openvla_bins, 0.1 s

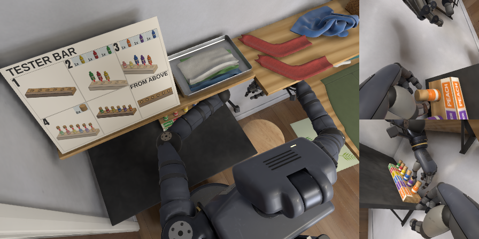R 360 -120 1177, -51 45 73, -86 -33 -39, 10, tips 15 29 124, 15 65 125, 6 43 74, -10 40 66, -21 39 60. L 183 -138 1179, -34 16 93, -60 73 -34, 17, tips 16 -24 124, 15 -68 125, 7 -44 74, -10 -40 66, -22 -39 60. Base. Camera 1085, 0 -43 -90

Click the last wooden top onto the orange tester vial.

128 128 128 128 128 128 27 128 128 128 128 128 128 128 128 128 128 128 128 128 128 128 128 128 128 128 128 128 28 128 127 128 128 129 128 128 128 128 128 128 128 128 128 128 128 128 128
